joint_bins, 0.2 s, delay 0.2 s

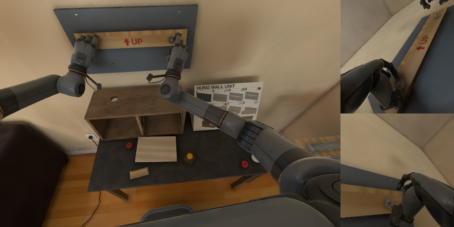R joints 42 27 -50 71 -77 -72 146, 734 -120 513, 100 -5 0, -3 -50 87, 26, tips 18 17 108, 27 75 109, 6 44 74, -13 40 67. L joints 68 58 -88 59 -92 -56 157, 795 227 519, 100 -6 0, 3 50 -87, 13, tips 17 -25 108, 26 -66 110, 6 -44 68, -13 -41 61. Torso joints 701. Base. Head -9 52. Camera 125 -11 809, 61 -9 -78, -15 -99 0

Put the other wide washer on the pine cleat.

128 128 128 128 128 128 128 68 128 128 128 128 128 128 128 128 128 128 128 128 128 128 128 128 128 128 128 0 128 128 128 128 128 128 128 128 128 128 128 128 128 128 128 128 128 128
